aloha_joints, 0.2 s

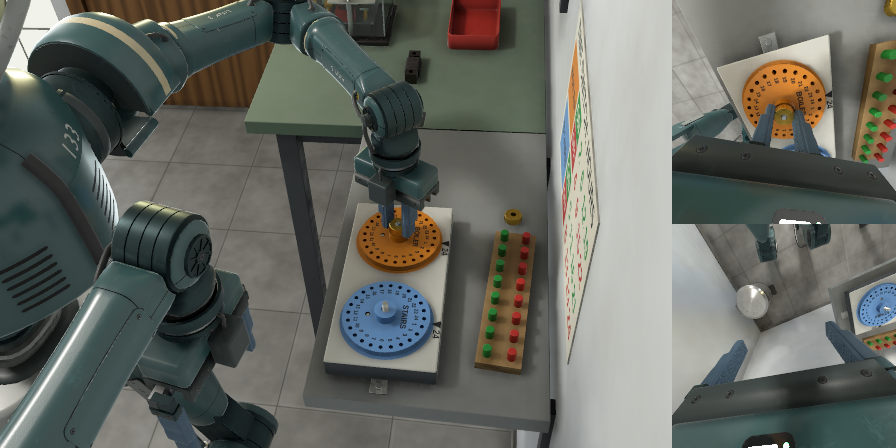R joints 102 34 -79 119 -73 100 -92, 344 -92 247, 0 0 -100, 0 100 0, 110. L joints 55 71 -61 116 -102 90 116, 387 328 69, 0 0 -100, 96 -29 0, 25. Torso joints 415. Base. Camera 653 -405 885, -31 62 -72, 93 36 -9
[0.956, 1.235, -1.069, 2.023, -1.776, 1.577, 2.018, 0.23, 1.772, 0.591, -1.384, 2.078, -1.276, 1.746, -1.613, 1.00, 0.415, 0.000, 0.000, 0.000]

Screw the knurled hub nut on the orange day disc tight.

[0.959, 1.235, -1.072, 2.023, -1.775, 1.577, 1.826, 0.12, 1.772, 0.591, -1.384, 2.078, -1.276, 1.746, -1.613, 1.00, 0.415, 0.000, 0.000, 0.000]
